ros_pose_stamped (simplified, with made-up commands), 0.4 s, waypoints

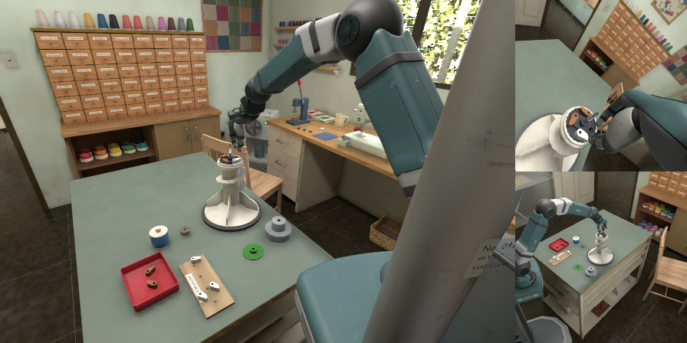R 660 249 294, 0 0 -100, 93 36 0, 7, tips 15 31 124, 16 63 126, 6 44 72. Base. Camera -176 328 635, 87 -16 -46, -17 -99 2
pose: {position: {x: 0.6599, y: 0.2489, z: 0.2943}, orientation: {x: -0.566, y: -0.824, z: 0.001, w: 0.002}}
gripper: {position: 0.0070}
thumb: {thumb_x: 0.0150, thumb_y: 0.0314, thumb_z: 0.1240}
index: {index_x: 0.0158, index_y: 0.0629, index_z: 0.1256}
middle: {middle_x: 0.0064, middle_y: 0.0440, middle_z: 0.0722}
base: {forward: 0.0000, left: 0.0000, turn_left: 0.000}

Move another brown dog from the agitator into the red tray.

pose: {position: {x: 0.6590, y: 0.2604, z: 0.3216}, orientation: {x: -0.564, y: -0.826, z: 0.000, w: 0.002}}
gripper: {position: 0.0063}
thumb: {thumb_x: 0.0148, thumb_y: 0.0312, thumb_z: 0.1240}
index: {index_x: 0.0158, index_y: 0.0622, index_z: 0.1256}
middle: {middle_x: 0.0064, middle_y: 0.0441, middle_z: 0.0730}
